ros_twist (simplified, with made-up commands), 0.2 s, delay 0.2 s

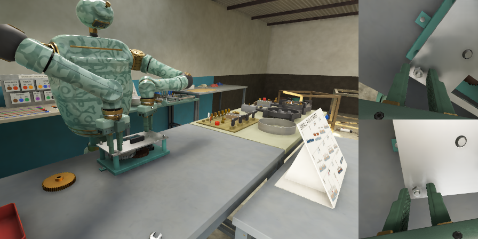R 421 -136 98, 0 0 -100, -7 100 0, 25. L 312 109 97, 0 0 -100, 34 -94 0, 25. Base. Camera 1049 -484 399, -64 72 -26, 74 67 1

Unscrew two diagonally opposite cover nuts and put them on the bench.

right_twist: {linear: {x: 0.002, y: 0.001, z: -0.003}, angular: {x: -0.02, y: -0.03, z: -2.17}}
right_gripper: {position: 0.025}
left_twist: {linear: {x: 0.003, y: 0.002, z: -0.003}, angular: {x: -0.01, y: 0.00, z: -2.17}}
left_gripper: {position: 0.025}
cmd_vel: {linear: {x: 0.000, y: 0.000}, angular: {z: 0.00}}
